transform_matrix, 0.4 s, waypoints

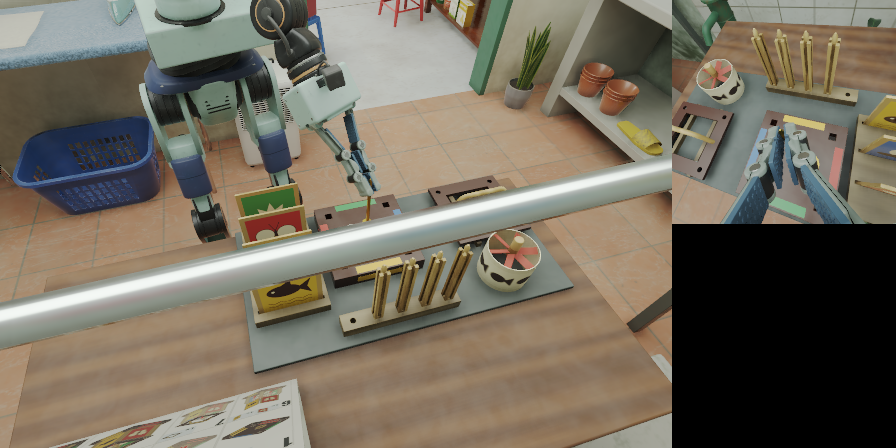R 579 147 976, 62 22 -75, 33 -94 0, 4. Camera 978 -85 1434, -58 26 -77, 42 91 -1
matrix: 0.709 0.328 0.625 0.579 0.246 -0.945 0.216 0.147 0.661 0.000 -0.750 0.976; gripper: 0.004

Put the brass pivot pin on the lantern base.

matrix: 0.710 0.344 0.615 0.573 0.261 -0.939 0.224 0.152 0.654 0.001 -0.756 0.960; gripper: 0.000
